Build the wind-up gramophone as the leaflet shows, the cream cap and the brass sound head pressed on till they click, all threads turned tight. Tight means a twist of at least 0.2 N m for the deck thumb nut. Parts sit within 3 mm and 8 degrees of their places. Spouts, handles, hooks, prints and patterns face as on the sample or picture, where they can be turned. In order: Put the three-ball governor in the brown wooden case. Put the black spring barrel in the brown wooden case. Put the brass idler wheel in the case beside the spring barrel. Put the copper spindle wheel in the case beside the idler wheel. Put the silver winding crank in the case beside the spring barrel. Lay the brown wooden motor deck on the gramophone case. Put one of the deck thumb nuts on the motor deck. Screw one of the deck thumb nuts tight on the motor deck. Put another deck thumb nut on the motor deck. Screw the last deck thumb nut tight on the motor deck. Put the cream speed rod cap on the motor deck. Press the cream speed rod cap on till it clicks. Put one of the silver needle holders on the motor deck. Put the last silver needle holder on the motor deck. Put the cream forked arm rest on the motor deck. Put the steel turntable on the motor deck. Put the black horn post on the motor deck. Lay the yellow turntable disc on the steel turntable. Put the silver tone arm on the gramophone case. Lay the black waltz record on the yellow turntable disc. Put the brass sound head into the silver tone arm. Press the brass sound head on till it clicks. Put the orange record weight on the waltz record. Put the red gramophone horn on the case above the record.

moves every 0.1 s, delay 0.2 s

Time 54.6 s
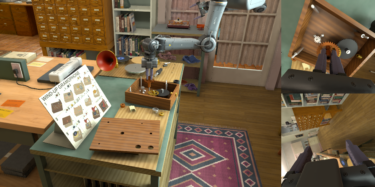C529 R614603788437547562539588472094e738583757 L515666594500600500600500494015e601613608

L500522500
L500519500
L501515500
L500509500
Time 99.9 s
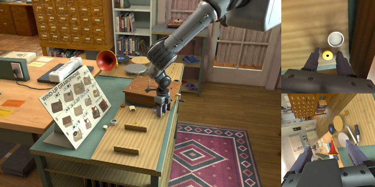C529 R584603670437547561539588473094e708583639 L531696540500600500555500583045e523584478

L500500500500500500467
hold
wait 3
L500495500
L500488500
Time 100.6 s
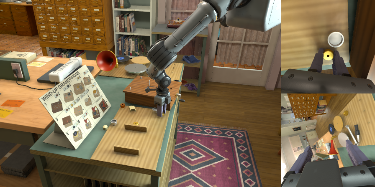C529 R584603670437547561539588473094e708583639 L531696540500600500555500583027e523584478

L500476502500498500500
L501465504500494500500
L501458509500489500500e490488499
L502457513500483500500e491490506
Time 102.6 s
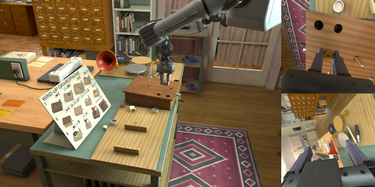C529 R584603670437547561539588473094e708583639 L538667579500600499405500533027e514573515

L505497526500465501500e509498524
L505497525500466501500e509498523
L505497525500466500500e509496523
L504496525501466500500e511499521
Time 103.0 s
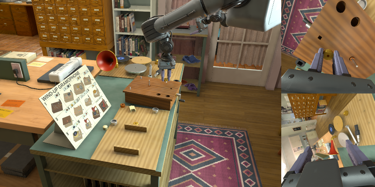C529 R584603670437547562539588473094e708583639 L540666590500600499402500480027e517571526

L504496525501466500500
L505497522500468500500
L504498517500476500500
L502499512500485501500
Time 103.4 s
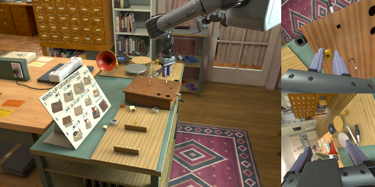C529 R584603670437547561539588473094e708583639 L542664602500600500425500434027e522571536

L500500505500492501500
hold
hold
L500499500
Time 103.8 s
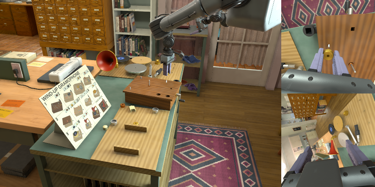C529 R584603670437547561539588473094e708583639 L544664607499600500445499417027e526573540

hold
L500501500
L500505499
L500510499500500499500
L500515499
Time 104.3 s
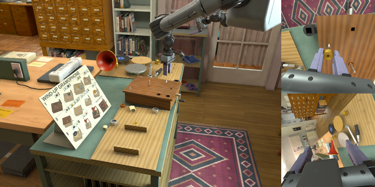C529 R584603670437547561539588473094e708583639 L544664607499600500445499417027e526573540

L500516498
L500515498
L499512499
L500509500
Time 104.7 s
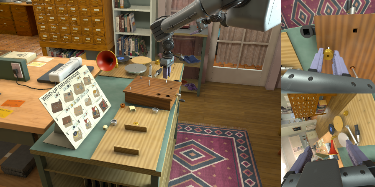C529 R584603670437547561539588473094e708583639 L544669606500600500445500417027e528575540

L501505500
L500504500
hold
hold
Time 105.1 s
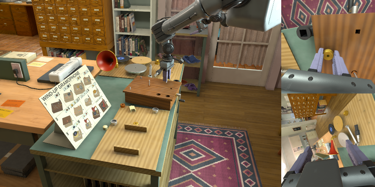C529 R584603670437547561539588473094e708583639 L544674606500600500445500417027e529576540

hold
L500500500
L500502500
L500504500
L500504500
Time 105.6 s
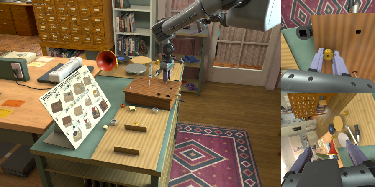C529 R584603670437547561539588473094e708583639 L544674606500600500445500417027e529577540

L500503501
L499504501501503500500
L499504501501515499500
L499504500501529499500
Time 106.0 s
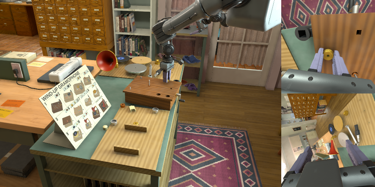C529 R584603669437547561539588473094e708583639 L544675606500600499444499417027e530577540

L500504501501541500500e495489506
L500504501501549500500e495486508
L500504501501553499500e496487507
L500504501501554500500e497487507
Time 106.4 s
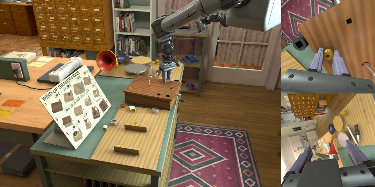C529 R583603669437547561539588473094e708583639 L544675606500600499412500453027e529574542

L500504501501554500500e498487507
L500504501501554500500e499488508
L500504501501554500500e499486508
L500504501502554500500e499486509
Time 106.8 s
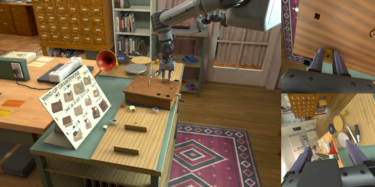C529 R583603670437547561539588473094e708583639 L543675606500600499405501531027e527567546

L500504501502554500500e500486509
L500504501502553500500e501486509
L500504500502554500500e501488508
L500504500502554500500e500495503
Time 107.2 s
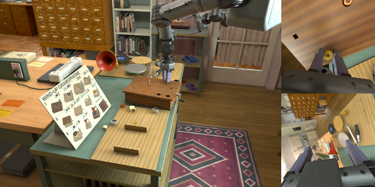C529 R583603670437547561539588473094e708583639 L543675606501600498456502590027e527561551

L500503500502554500500e498500499
L500503500502554500500e498501498
L500503500502554499500e498502497
L500503500502554499500e498502497
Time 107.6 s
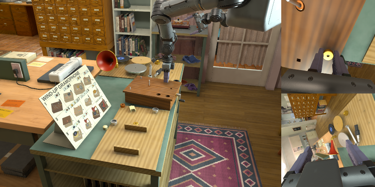C529 R584603670437547561539588473094e708583639 L543675606500600498535502594027e528557553

L500503500502554499500e497502496
L500503500502554499500e497501497
L500503500501554499500e499502499
L500503499501554499500e498501497
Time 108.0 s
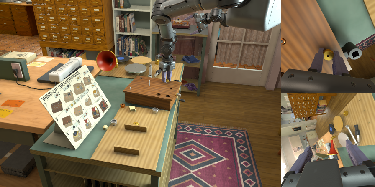C529 R584603670437547561539588473094e708583639 L543675606500600499592501540027e528557553

L500503499501554499500e499502499
L500503499501554499500e499502499
L500503499501554499500e499502499
L500503500501554500500e499503497
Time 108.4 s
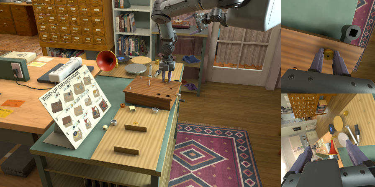C529 R584603670437547561539588473094e708583639 L544675606500600499592500461027e528557553

L499503500501554500500e501500502
L499503500501554500500
L499503500501554500500
L499503500502553500500
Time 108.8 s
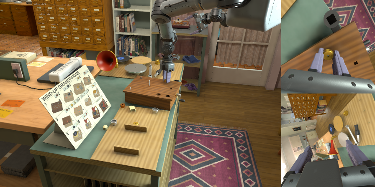C529 R584603670437547561539588473094e708583639 L544675606501600499536499407027e528557553

L499503500502546500500
L500503500502536500500e507486511
L499503500502521500500
hold
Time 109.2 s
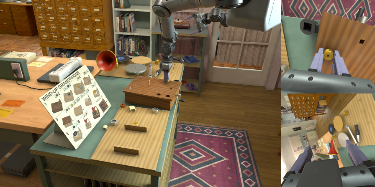C529 R584603670437547561539588473094e708583639 L544675606501600498465499406027e531550558

hold
hold
L499503500501501500510
L499503500501501500507
hold
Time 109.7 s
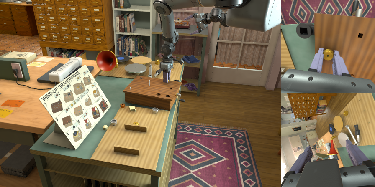C529 R584603670437547561539588473094e708583639 L544675606500600499454499411027e532547561

hold
L500500500
L500497500
L500497500501492500500
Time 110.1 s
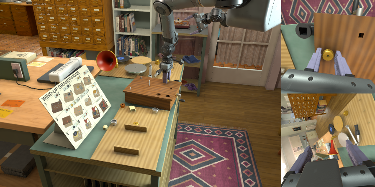C529 R584603670437547561539588473094e708583639 L543676606500600499453499412034e532548561

L500498500500478500500
L501500500500465500500
L501500500500455500500
L500500500500450500500
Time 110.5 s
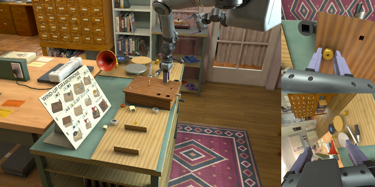C529 R584603670437547561539588473094e708583639 L543675606500600500467500406034e531548559

L499501500500449500500e493521485
L500501500500448500500
L500500499499448500500
L500500500500448500500
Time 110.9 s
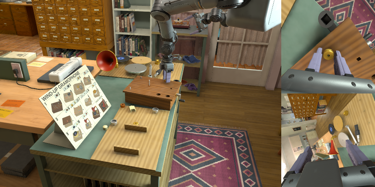C529 R584603670437547561539588473094e708583639 L544675606500600500538500408034e528555554

L500500500500449500500
L500500500500448500500
L500500501500448501500
L500501500500448500500
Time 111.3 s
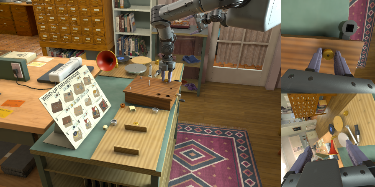C529 R584603670437547561539588473094e708583639 L543675606501600500592499462034e526562548

L500501500500448500500
L500500500499449500500
L500500501500448500500
L500500500500448500500e503510494
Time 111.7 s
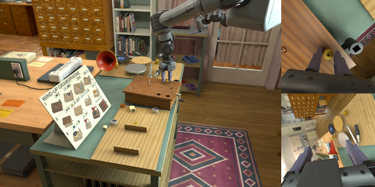C529 R584603670437547561539588473094e708583639 L543675606500600500592500539034e527569544

L500500499500448500500
L500500501500448500500
L500501500499448500500
L501500500499449500500
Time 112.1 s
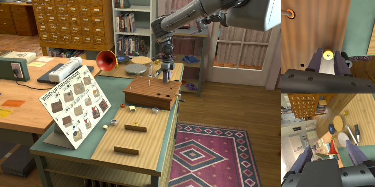C529 R584603670437547561539588473094e708582639 L543675606500600500537500593034e528574541

L501500500500449500500
L500500500500448501500
L500500500500448501500
L500500501500448500500
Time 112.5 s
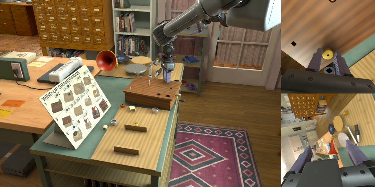C529 R584603670437547561539588473094e708583639 L544675606501600500460500592034e531580538

L500500500500448500500
L500500500500448500500
L500501500500448500500
L500501500500448500500
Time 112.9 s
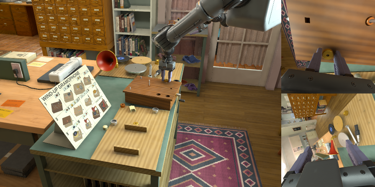C529 R584603670437547561539588473094e708583639 L543675606500600500407500536034e535585536

L500500500500448500500
L500500500500448500500e509509497
L500500500500448500500
L500500500500453500495
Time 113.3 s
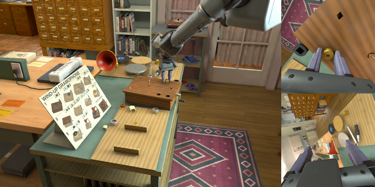C529 R584603670437547561539588473094e708583639 L543675606500600500409500459034e539590534

L500500500500460500500
L500500500500472500500
L500500500500487500500
L500500500500497500495
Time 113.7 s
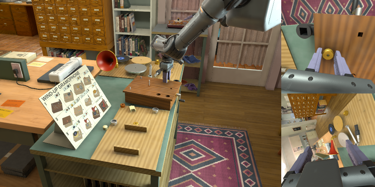C529 R584603670437547561539588473094e708583639 L543675606500600500457500410034e544594532

hold
L500500500500509500500
L500500500500523500500
L500500500500536500495
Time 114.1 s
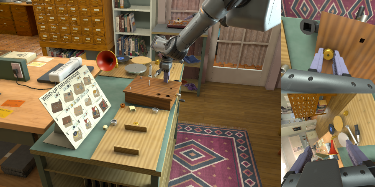C529 R584603670437547561539588473094e708583639 L543675606501600500469500405028e545595532

L500500500500547500500
L500500500500552500500
L500501500501554500500
L500501500501554500500
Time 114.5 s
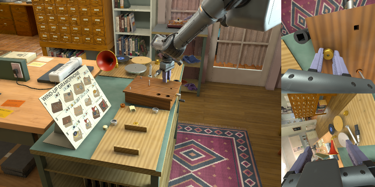C529 R584603670437547561539588473094e708583639 L544675606501600499426500433027e541592533

L500502500501554501500
L500502500501554500500
L500503500501554500500
L500503500501554501500
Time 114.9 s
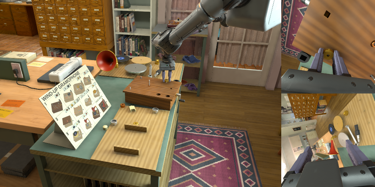C529 R584603670437547561539588473094e708583639 L544675606501600500400501508027e536587535

L500503500501554501500
L500503500501554501500
L500503500501554501500
L500503500501554501500
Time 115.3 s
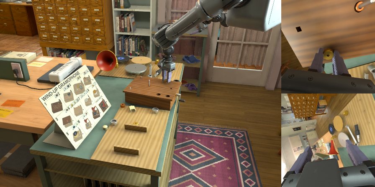C529 R584603670437547561539588473094e708583639 L544675606501600499438501578027e533582538

L500503500501554501500
L500503500501554500500
L500503501501554500500
L500503501502554500500
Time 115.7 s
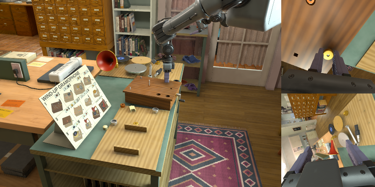C529 R584603670437547561539588473094e708583639 L544675606501600499515501599027e530577541

L500503501502554500500
L500502501502554500500
L500502501501554500500
L500502501501554500500
